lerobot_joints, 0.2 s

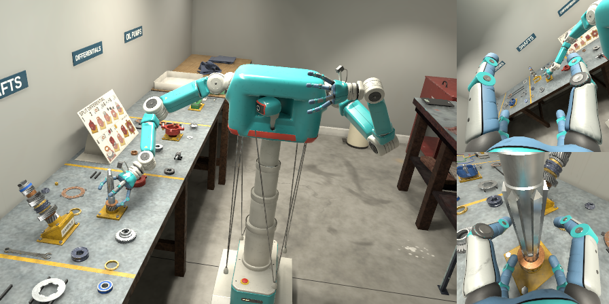R joints 14 66 -42 83 -13 -42 -121, 508 -622 80, 75 -49 -45, -65 -41 -64, 87, tips 0 -51 123, 50 0 123, 0 50 123, -47 0 123. L joints 54 41 -3 108 -66 71 -104, 417 116 566, 2 -99 -14, -99 -4 12, 126, tips 0 73 123, 73 0 123, 0 -73 123, -73 0 123. Torso joints 559. Base. Camera 1787 -7 957, -90 -10 -43, -14 99 6
{"right_j1.pos": 14.2, "right_j2.pos": 65.7, "right_j3.pos": -42.3, "right_j4.pos": 83.2, "right_j5.pos": -12.7, "right_j6.pos": -42.3, "right_j7.pos": -121.2, "right_grip.pos": 69, "right_thumb_x.pos": 0.0, "right_thumb_y.pos": -50.7, "right_thumb_z.pos": 123.2, "right_index_x.pos": 50.3, "right_index_y.pos": 0.0, "right_index_z.pos": 123.1, "right_middle_x.pos": 0.0, "right_middle_y.pos": 49.8, "right_middle_z.pos": 123.5, "right_ring_x.pos": -46.8, "right_ring_y.pos": 0.0, "right_ring_z.pos": 123.1, "left_j1.pos": 54.1, "left_j2.pos": 40.7, "left_j3.pos": -3.1, "left_j4.pos": 108.2, "left_j5.pos": -66.4, "left_j6.pos": 71.3, "left_j7.pos": -103.7, "left_grip.pos": 100, "left_thumb_x.pos": 0.0, "left_thumb_y.pos": 72.7, "left_thumb_z.pos": 123.1, "left_index_x.pos": 72.8, "left_index_y.pos": 0.0, "left_index_z.pos": 123.1, "left_middle_x.pos": 0.0, "left_middle_y.pos": -72.8, "left_middle_z.pos": 123.1, "left_ring_x.pos": -72.8, "left_ring_y.pos": 0.0, "left_ring_z.pos": 123.1, "t1.pos": 558.7, "forward.pos": 0.0, "left.pos": 0.0, "turn_left.pos": 0.0}

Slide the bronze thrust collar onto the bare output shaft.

{"right_j1.pos": 14.4, "right_j2.pos": 65.9, "right_j3.pos": -42.3, "right_j4.pos": 83.4, "right_j5.pos": -12.5, "right_j6.pos": -42.4, "right_j7.pos": -121.4, "right_grip.pos": 69, "right_thumb_x.pos": 0.0, "right_thumb_y.pos": -50.9, "right_thumb_z.pos": 123.2, "right_index_x.pos": 50.6, "right_index_y.pos": 0.0, "right_index_z.pos": 122.8, "right_middle_x.pos": 0.0, "right_middle_y.pos": 50.3, "right_middle_z.pos": 123.5, "right_ring_x.pos": -49.8, "right_ring_y.pos": 0.0, "right_ring_z.pos": 123.1, "left_j1.pos": 54.1, "left_j2.pos": 40.7, "left_j3.pos": -3.0, "left_j4.pos": 108.2, "left_j5.pos": -66.4, "left_j6.pos": 71.3, "left_j7.pos": -103.7, "left_grip.pos": 100, "left_thumb_x.pos": 0.0, "left_thumb_y.pos": 72.7, "left_thumb_z.pos": 123.1, "left_index_x.pos": 72.8, "left_index_y.pos": 0.0, "left_index_z.pos": 123.1, "left_middle_x.pos": 0.0, "left_middle_y.pos": -72.8, "left_middle_z.pos": 123.1, "left_ring_x.pos": -72.8, "left_ring_y.pos": 0.0, "left_ring_z.pos": 123.1, "t1.pos": 558.7, "forward.pos": 0.0, "left.pos": 0.0, "turn_left.pos": 0.0}
